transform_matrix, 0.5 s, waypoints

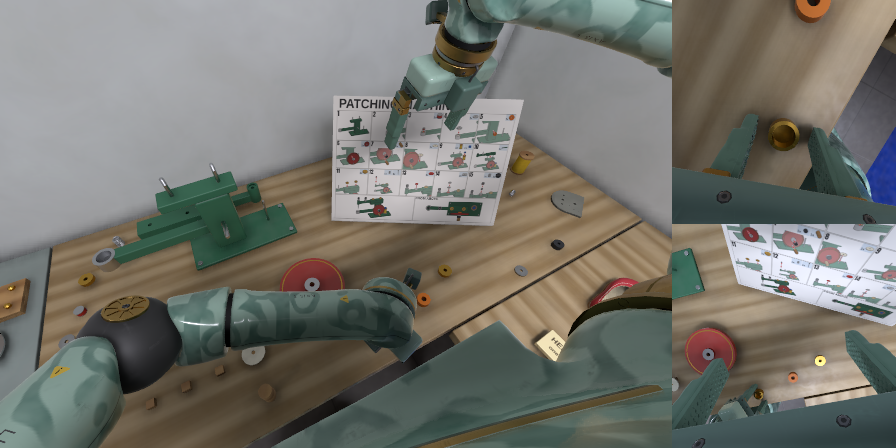R 430 -340 322, 20 0 -98, 0 -100 0, 110. L 238 -205 20, 7 -23 -97, -97 -26 -1, 48. Base. Head -26 52. Camera 122 -33 602, 55 -27 -79, -44 -90 0
right matrix: 0.979 -0.005 0.205 0.430 -0.005 -1.000 -0.001 -0.340 0.205 0.000 -0.979 0.322; gripper: 0.110
left matrix: 0.251 -0.966 0.069 0.238 -0.937 -0.260 -0.235 -0.205 0.245 -0.006 -0.970 0.020; gripper: 0.048
base: 0.000 0.000 0.000
head: -0.452 0.909

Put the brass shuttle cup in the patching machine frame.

right matrix: 0.979 -0.005 0.204 0.430 -0.005 -1.000 -0.001 -0.340 0.204 0.000 -0.979 0.322
left matrix: 0.242 -0.968 0.067 0.238 -0.939 -0.252 -0.234 -0.204 0.244 -0.006 -0.970 0.018; gripper: 0.008
